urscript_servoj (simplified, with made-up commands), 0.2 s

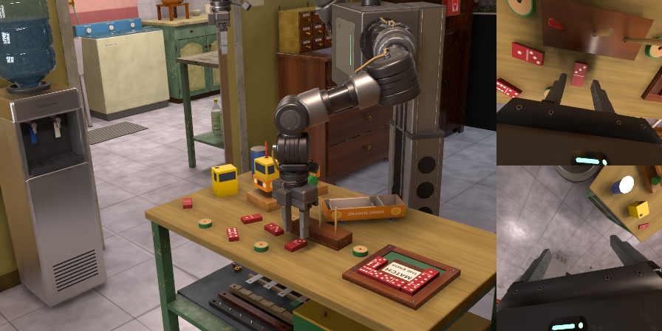R joints 150 -1 -146 96 -27 55 -173, 517 -99 394, 0 0 -100, 0 100 0, 110. L joints 84 76 -102 91 -73 -2 138, 410 590 49, -1 0 -100, -55 83 1, 46. Torso joints 739. Base. Camera 624 1819 666, -8 -94 -34, -99 10 -5
right: servoj([2.6196, -0.0168, -2.5566, 1.6697, -0.4766, 0.9603, -3.0112])
right: rq_move(0)
left: servoj([1.4684, 1.3251, -1.7788, 1.5849, -1.2706, -0.0303, 2.4140])
left: rq_move(148)
set_torso([0.739])
set_base([0.000, 0.000, 0.0000])

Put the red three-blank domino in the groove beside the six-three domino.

left: servoj([1.4547, 1.3199, -1.7801, 1.5798, -1.2532, -0.0325, 2.4137])
